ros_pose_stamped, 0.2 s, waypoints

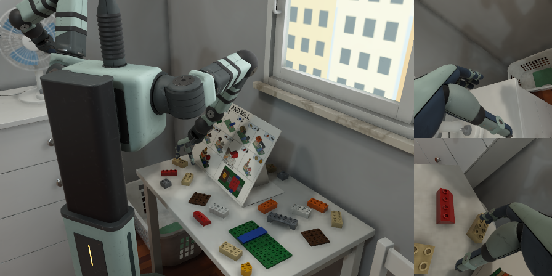R 390 -29 53, 0 0 -100, 32 95 0, 76, tips 12 -6 105, 20 81 107, 5 84 105, -8 34 55. L 276 429 404, 0 0 -100, -100 0 0, 81, tips 13 10 103, 18 -89 104, 3 -90 105, -11 -90 102. Base. Camera -792 -671 792, 82 38 -43, 41 -91 -1
right_pose: {position: {x: 0.3902, y: -0.0288, z: 0.0525}, orientation: {x: -0.162, y: -0.987, z: -0.002, w: 0.003}}
right_gripper: {position: 0.0762}
right_thumb: {thumb_x: 0.0124, thumb_y: -0.0060, thumb_z: 0.1046}
right_index: {index_x: 0.0196, index_y: 0.0811, index_z: 0.1067}
right_middle: {middle_x: 0.0050, middle_y: 0.0844, middle_z: 0.1055}
right_ring: {ring_x: -0.0083, ring_y: 0.0338, ring_z: 0.0554}
left_pose: {position: {x: 0.2761, y: 0.4287, z: 0.4042}, orientation: {x: 0.707, y: -0.707, z: 0.000, w: 0.001}}
left_gripper: {position: 0.0806}
left_thumb: {thumb_x: 0.0126, thumb_y: 0.0103, thumb_z: 0.1033}
left_index: {index_x: 0.0177, index_y: -0.0890, index_z: 0.1043}
left_middle: {middle_x: 0.0033, middle_y: -0.0895, middle_z: 0.1053}
left_ring: {ring_x: -0.0105, ring_y: -0.0901, ring_z: 0.1021}
base: {forward: 0.0000, left: 0.0000, turn_left: 0.000}

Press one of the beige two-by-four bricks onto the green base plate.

right_pose: {position: {x: 0.4193, y: 0.0046, z: 0.0519}, orientation: {x: -0.155, y: -0.988, z: -0.001, w: 0.004}}
right_gripper: {position: 0.0763}
right_thumb: {thumb_x: 0.0126, thumb_y: -0.0062, thumb_z: 0.1049}
right_index: {index_x: 0.0198, index_y: 0.0843, index_z: 0.1054}
right_middle: {middle_x: 0.0050, middle_y: 0.0840, middle_z: 0.1055}
right_ring: {ring_x: -0.0083, ring_y: 0.0338, ring_z: 0.0562}
left_pose: {position: {x: 0.2761, y: 0.4287, z: 0.4040}, orientation: {x: 0.707, y: -0.707, z: 0.000, w: 0.000}}
base: {forward: -0.0001, left: -0.0001, turn_left: 0.000}
